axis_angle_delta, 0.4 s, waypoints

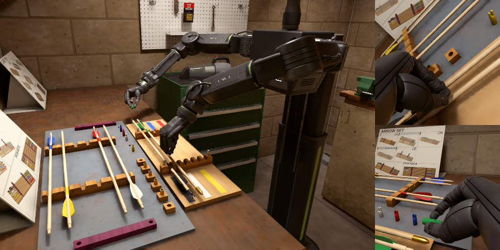R 620 -298 93, 22 72 -66, 96 -4 27, 0, tips 14 30 104, 14 48 105, 5 37 58, -8 34 51, -18 34 46. L 606 116 59, 0 0 -100, -100 -1 0, 0, tips 12 -35 105, 20 -42 105, 5 -42 105, -9 -35 52, -18 -34 47. Base. Camera 883 832 445, -40 -84 -36, -91 42 1

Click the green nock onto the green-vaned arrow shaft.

right position: -1.4 -0.4 -1.3; rotation: 0.93 0.13 0.35 10.8; gripper: 0.0; thumb: -0.1 0.5 -0.1; index: 0.0 -0.4 -0.2; middle: 0.0 0.0 0.1; ring: 0.0 0.0 0.0; little: 0.0 0.0 0.0
left position: 0.0 0.0 0.0; gripper: 0.0; thumb: 0.1 -0.4 -0.1; index: -0.1 0.2 0.0; middle: 0.0 0.2 -0.1; ring: 0.0 0.0 0.0; little: 0.0 0.1 0.0
base: 0.0 0.0 0.0
